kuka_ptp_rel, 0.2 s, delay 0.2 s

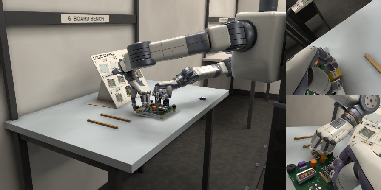R joints 54 5 -89 93 20 -30 67, 411 271 53, -9 57 -81, 65 66 39, 0, tips 21 44 80, 17 49 125, 6 44 74, -10 40 66, -23 39 60. L joints 71 55 -89 83 102 -109 -134, 427 375 34, -7 14 -99, 97 22 -4, 31, tips 15 -24 125, 23 -70 126, 6 -70 125, -10 -41 66, -21 -40 59. Torso joints 675. Base. Camera -503 1125 433, 74 -62 -27, -64 -77 0

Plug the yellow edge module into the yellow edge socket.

R: PTP_REL {A1 0.67, A2 0.58, A3 0.84, A4 2.49, A5 0.21, A6 -2.37, A7 0.32}
R: SET_thumb({thumb_x 1.0, thumb_y 0.2, thumb_z 0.4})
R: SET_index({index_x -0.8, index_y 1.2, index_z -0.4})
L: PTP_REL {A1 2.02, A2 1.04, A3 -0.29, A4 1.99, A5 1.77, A6 -0.81, A7 2.34}
L: GRIP(33.2)
L: SET_thumb({thumb_x -0.4, thumb_y 0.8, thumb_z -1.1})
L: SET_index({index_x -0.4, index_y -0.3, index_z -1.1})
L: SET_middle({middle_x 0.0, middle_y -0.9, middle_z 0.0})
